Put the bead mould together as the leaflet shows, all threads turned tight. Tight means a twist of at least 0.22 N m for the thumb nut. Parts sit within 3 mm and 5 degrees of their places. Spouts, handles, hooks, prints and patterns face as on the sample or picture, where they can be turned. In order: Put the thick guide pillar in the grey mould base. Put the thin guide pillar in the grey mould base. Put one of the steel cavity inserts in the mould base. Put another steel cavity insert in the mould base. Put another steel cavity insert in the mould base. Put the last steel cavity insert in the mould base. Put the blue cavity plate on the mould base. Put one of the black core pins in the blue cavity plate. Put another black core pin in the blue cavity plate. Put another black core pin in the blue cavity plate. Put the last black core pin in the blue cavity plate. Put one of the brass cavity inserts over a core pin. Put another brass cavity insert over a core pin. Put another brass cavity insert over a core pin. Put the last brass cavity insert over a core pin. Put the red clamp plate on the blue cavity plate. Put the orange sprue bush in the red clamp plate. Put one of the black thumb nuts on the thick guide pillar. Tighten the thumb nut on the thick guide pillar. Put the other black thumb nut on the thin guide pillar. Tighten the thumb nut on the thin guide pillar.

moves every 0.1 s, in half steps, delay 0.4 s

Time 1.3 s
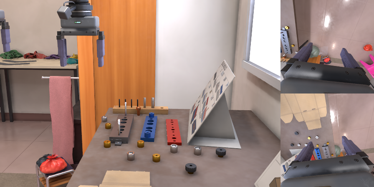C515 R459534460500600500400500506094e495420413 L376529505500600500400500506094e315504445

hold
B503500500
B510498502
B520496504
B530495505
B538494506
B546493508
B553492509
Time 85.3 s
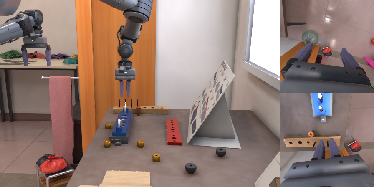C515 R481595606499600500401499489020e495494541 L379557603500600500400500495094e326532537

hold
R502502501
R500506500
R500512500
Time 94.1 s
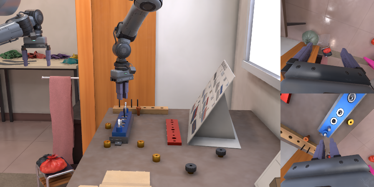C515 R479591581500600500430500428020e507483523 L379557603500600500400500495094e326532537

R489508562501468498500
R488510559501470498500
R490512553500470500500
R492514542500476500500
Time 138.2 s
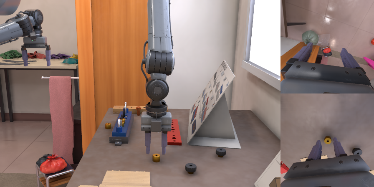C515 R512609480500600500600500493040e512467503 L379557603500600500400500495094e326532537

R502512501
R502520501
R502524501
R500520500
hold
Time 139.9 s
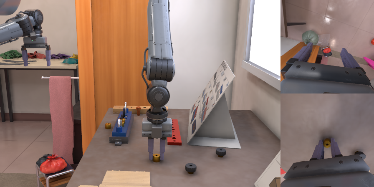C515 R513615480500600500600500493025e512473503 L379557603500600500400500495094e326532537

R477470554
R467472576
R464472589
R463472590
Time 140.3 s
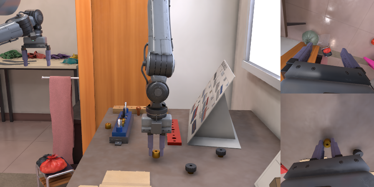C515 R512610482500600500600500493025e512466503 L379557603500600500400500495094e326532537

R463472590
R463474590e499488490
R461474589
R461472589
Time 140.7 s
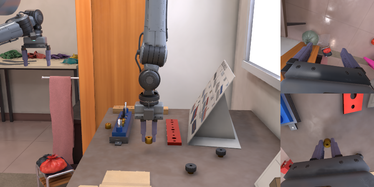C515 R505603499500600500600500493025e512457502 L379557603500600500400500495094e326532537

R463474590
R462476592
R462480592
R462486592
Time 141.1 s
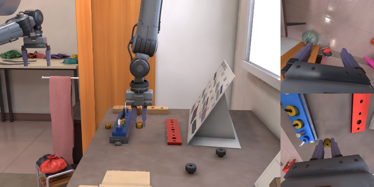C515 R498598517500600500600500493025e512455500 L379557603500600500400500495094e326532537

R463492586
R467498576
R477506554
R489514528
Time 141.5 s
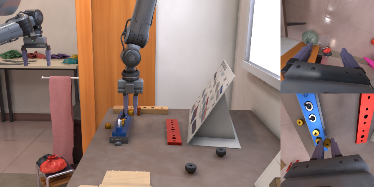C515 R489592537500600500600500493025e512459504 L379557603500600500400500495094e326532537

R496512509
R499506502
hold
hold
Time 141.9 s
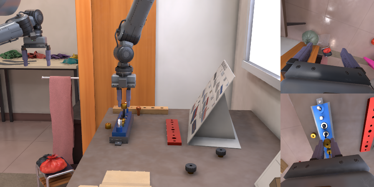C515 R483592553500600500600500493025e512468511 L379557603500600500400500495094e326532537

hold
R500502500500498500500
R500506500
R500508500
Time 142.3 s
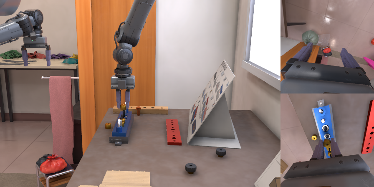C515 R482594555500600500600500493025e511470512 L379557603500600500400500495094e326532537

R500510500
R500510500
R500510500
R500510500
R500510500
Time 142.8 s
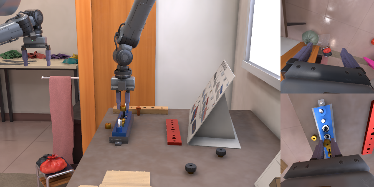C515 R482595555500600500600500494025e511470513 L379557603500600500400500495094e326532537

R500508500
R500508500
R500510500
R500510500
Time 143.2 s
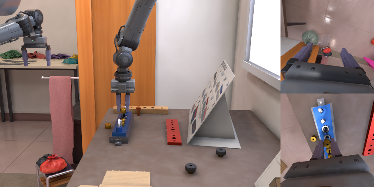C515 R482598555500600500600500494025e511472514 L379557603500600500400500495094e326532537

R500510500
R500510500
R500510500
R500510500
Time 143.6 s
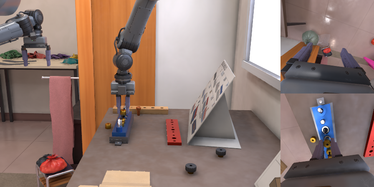C515 R482600555500600500600500494025e510474515 L379557603500600500400500495094e326532537

R500510500
R500508500
R500508500
R502510501
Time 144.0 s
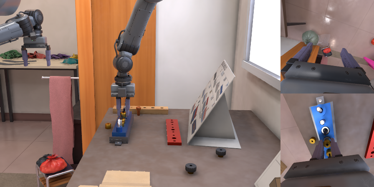C515 R482602555500600500600500494025e510475515 L379557603500600500400500495094e326532537

hold
R500500500
hold
hold
